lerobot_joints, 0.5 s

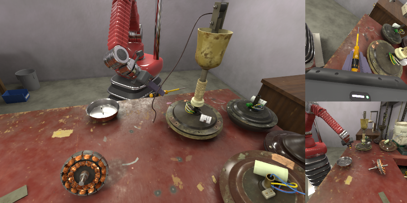R joints -29 44 87 45 74 27, 428 444 80, -54 48 -69, 43 86 27, 23. Camera 1030 728 479, -73 -39 -57, -50 87 4
{"j1.pos": -29.4, "j2.pos": 43.8, "j3.pos": 86.6, "j4.pos": 45.5, "j5.pos": 74.4, "j6.pos": 26.9, "grip.pos": 18}

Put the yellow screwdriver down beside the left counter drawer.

{"j1.pos": -29.1, "j2.pos": 45.0, "j3.pos": 90.0, "j4.pos": 46.5, "j5.pos": 70.7, "j6.pos": 43.0, "grip.pos": 0}
